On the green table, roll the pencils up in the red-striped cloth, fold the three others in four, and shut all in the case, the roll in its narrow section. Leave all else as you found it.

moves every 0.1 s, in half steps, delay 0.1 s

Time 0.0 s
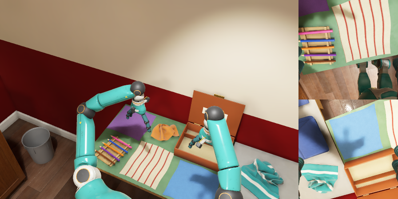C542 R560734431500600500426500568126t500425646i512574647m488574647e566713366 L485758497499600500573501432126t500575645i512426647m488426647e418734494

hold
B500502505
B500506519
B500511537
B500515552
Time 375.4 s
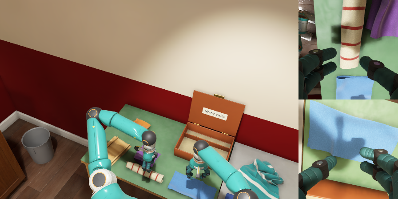C542 R559796443503600501403503522033t500474645i512524646m488525647e587732374 L497802462501600503543497590033t500525645i512475646m488475646e427739489

R494492515499532504500 L471494520
R497494514499526504500 L475496517498498501500
R498496510499518504500 L483498512
R499498506500510502500 L490498508
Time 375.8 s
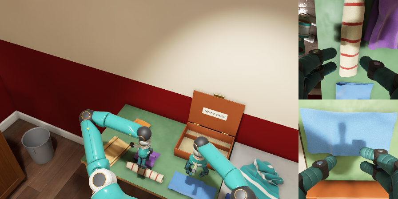C542 R558795445500600500409500541033t500474645i512524646m488525647e586732376 L492801465500600500542500591033t500525645i512475646m488475646e420742488

R500498502500504500500 L495500503
hold
R500500500
hold
R500508500
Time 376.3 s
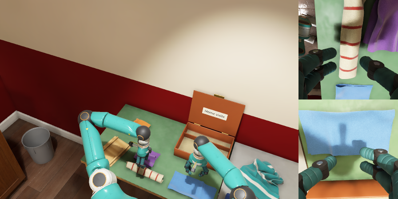C542 R558794446500600500410500543033t500474645i512524646m488525647e586732376 L491801466500600501542499591033t500525645i512475646m488475646e420742488

R500520498e500500500
R500534498
R499548496
R499558496500502500500
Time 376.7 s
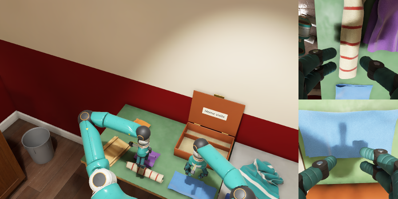C542 R558801445500600500409500543033t500474645i512524646m488525647e586734377 L491801466500600501542499591033t500525645i512475646m488475646e420742488

R499560496
R501560496
R499560496e507522506
R499558496e504520507
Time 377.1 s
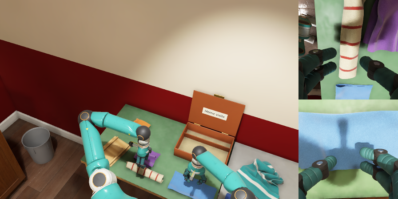C542 R558815445500600500410500543033t500474645i512524646m488525647e588740379 L491801466500600501542499591033t500525645i512475646m488475646e420742488

R501554496e504520507
R501544496500502500500
R501530496
R499518498
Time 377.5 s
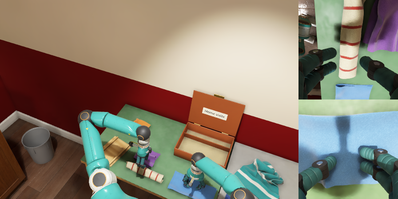C542 R558824444500600500410500544033t500474645i512524646m488525647e589743380 L491801466500600501542499591033t500525645i512475646m488475646e420742488

hold
R500502500
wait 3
R500502500
R500504500
R500506500i500501501
Rm500500501
R500506500t500500501
hold
hold
R500508500
hold
Rm500501500
Ri500502500
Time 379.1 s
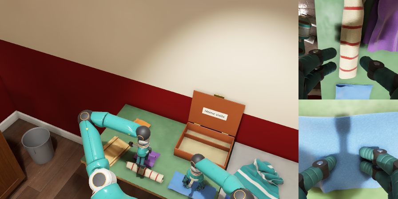C542 R558825444501600500410501544033t500474646i512524646m488524647e589744380 L491801466500600501542499591033t500525645i512475646m488475646e420742488

hold
Rt500501499
R500508500500500502500t500506499i500496500m500495500
Rt500506500
R500506500i500496500
Rt500504500i500496500m500495500
Rt500505500i500496500m500495500
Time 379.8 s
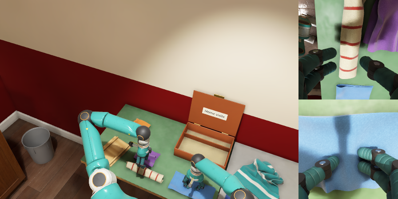C542 R558825444500600500410500544024t500479646i512521646m488520647e589744380 L491801466500600501542499591033t500525645i512475646m488475646e420742488

Rt500505500i500496500m500495500
Rt500505500i500495500m500495500
Rt500500499m500495500
Rt500499500i500495500m500494500 L500500500
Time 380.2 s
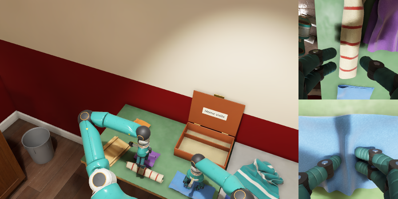C542 R558825444500600500410500544017t500482646i512516646m488516647e589744380 L491801466500600501542499591033t500525645i512475646m488475646e420742488

Ri500495500m500494500
Ri500495500m500494500
Ri500495500m500494500
Ri500495500m500493499
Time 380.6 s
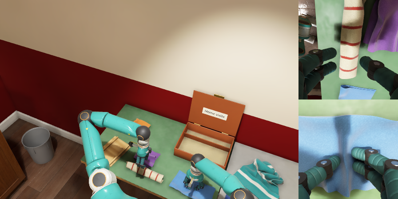C542 R558825444500600500410500544015t500480646i512511647m488512647e589744380 L491801466500600501542499591033t500525645i512475646m488475646e419742488

Ri500495500m500498499
Ri500495500
Ri500494500
Ri500494500
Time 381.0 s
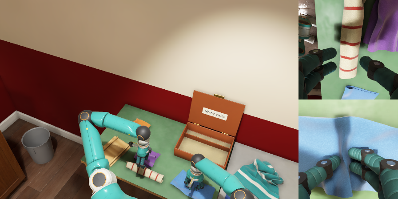C542 R558825444500600500410500544011t500480646i512507647m488509646e589744380 L491801466500600501542499591033t500525645i512475646m488475646e420742488

Ri500494499
Rt500505498i500497498m500497499
Rt500512496i500493496m500492497
Rt500518493i500490494m500488495
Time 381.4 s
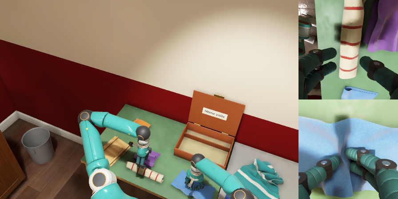C542 R558825444500600500410500544006t500482645i512502646m488509646e589744380 L491801466500600501542499591033t500525645i512475646m488475646e420742488

R500506498i500490495m500489495
Rt500512495i500490496m500491497
R500506500t500512495m500492497
hold
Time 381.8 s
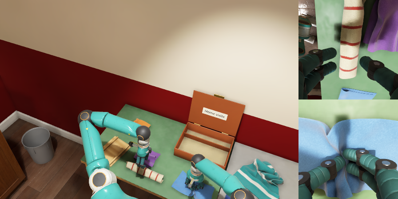C542 R558826444500600500410500544000t500487644i512500645m488503644e589744380 L491801466500600501542499591033t500525645i512475646m488475646e420742488

R500508500i500490495
Rt500513494m500492496
hold
hold
hold
R500506498
hold
hold
R500508500
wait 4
R500506498
hold
hold
hold
R500496500
R500484500
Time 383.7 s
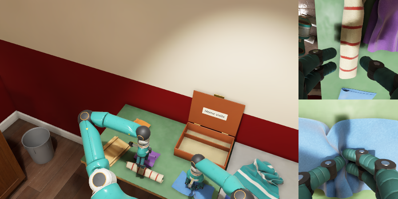C542 R558826444500600500410500544000t500487644i512500645m488503644e589744380 L491801466500600501542499591033t500525645i512475646m488475646e420742488

R502466500
R502456500
R500450500
R500450502
